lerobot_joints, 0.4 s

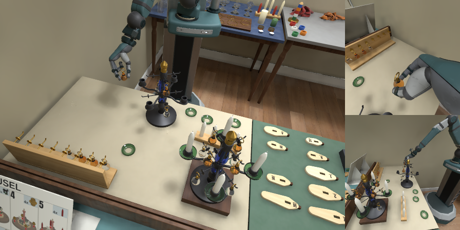R joints 32 31 111 -1 67, 592 -286 192, 57 30 -77, 14 -95 -27, 13, tips 15 26 124, 15 63 126, 7 45 62. Torso joints 651. Base. Camera 1349 -104 785, -68 5 -73, -2 100 8
{"j1.pos": 31.8, "j2.pos": 30.6, "j3.pos": 111.0, "j4.pos": -0.9, "j5.pos": 67.2, "grip.pos": 13, "thumb_x.pos": 15.4, "thumb_y.pos": 26.0, "thumb_z.pos": 124.4, "index_x.pos": 15.1, "index_y.pos": 63.0, "index_z.pos": 126.0, "middle_x.pos": 6.9, "middle_y.pos": 44.8, "middle_z.pos": 62.2, "t1.pos": 651.4, "forward.pos": 0.0, "left.pos": 0.0, "turn_left.pos": 0.0}

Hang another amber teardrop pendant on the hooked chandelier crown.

{"j1.pos": 24.6, "j2.pos": 19.7, "j3.pos": 123.2, "j4.pos": -0.9, "j5.pos": 69.7, "grip.pos": 0, "thumb_x.pos": 16.2, "thumb_y.pos": 35.3, "thumb_z.pos": 122.5, "index_x.pos": 16.4, "index_y.pos": 53.8, "index_z.pos": 123.6, "middle_x.pos": 6.9, "middle_y.pos": 44.9, "middle_z.pos": 62.2, "t1.pos": 651.4, "forward.pos": 0.0, "left.pos": 0.0, "turn_left.pos": 0.0}
